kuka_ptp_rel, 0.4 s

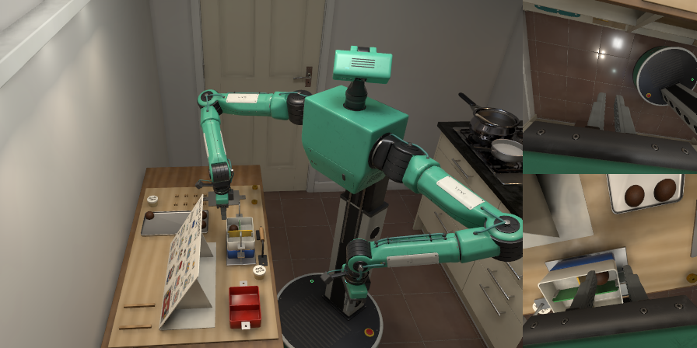R joints 77 59 -105 120 -106 73 -82, 443 -273 153, -5 -1 -100, -56 -83 4, 41. L joints 105 78 -121 123 83 -74 12, 439 398 241, 0 0 -100, -55 -83 0, 14. Torso joints 827. Base. Camera 1185 878 1308, -52 -64 -57, -78 62 2

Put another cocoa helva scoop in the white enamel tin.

R: PTP_REL {A1 -2.32, A2 6.94, A3 0.01, A4 -6.32, A5 -5.30, A6 -5.76, A7 -7.81}
L: PTP_REL {A1 -0.05, A2 0.02, A3 -0.03, A4 -0.16, A5 0.04, A6 0.09, A7 -0.18}
